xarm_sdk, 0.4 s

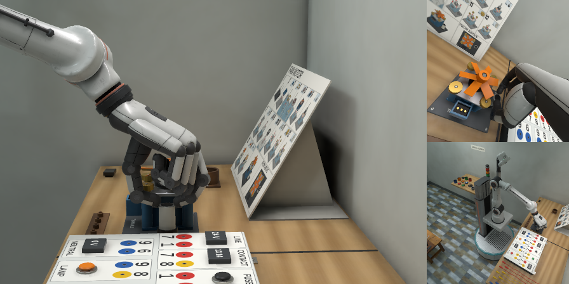R 554 66 61, 0 -1 -100, 100 0 0, 9, tips 22 45 155, 25 86 158, 9 64 89, -14 61 79, -31 60 72. Base. Camera 672 -1046 390, -4 98 -19, 100 4 0
arm.set_servo_cartesian([554.2, 65.5, 60.8, 179.8, 0.4, 90.3])
arm.set_gripper_position(56)
arm.move_thumb(22.5, 44.8, 155.4)
arm.move_index(25.2, 86.0, 158.3)
arm.move_middle(9.4, 64.1, 89.0)
arm.move_ring(-14.1, 61.4, 79.4)
arm.move_little(-31.2, 59.7, 72.4)
base.move(0.0, 0.0, 0.0)

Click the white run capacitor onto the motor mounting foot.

arm.set_servo_cartesian([553.9, 63.7, 62.5, 179.5, 0.6, 90.1])
arm.set_gripper_position(66)
arm.move_thumb(22.5, 43.7, 155.5)
arm.move_index(24.8, 87.9, 158.3)
arm.move_middle(9.3, 64.1, 88.9)
arm.move_ring(-14.3, 61.2, 79.0)
arm.move_little(-30.4, 59.1, 72.5)
base.move(-0.1, -0.2, 0.0)
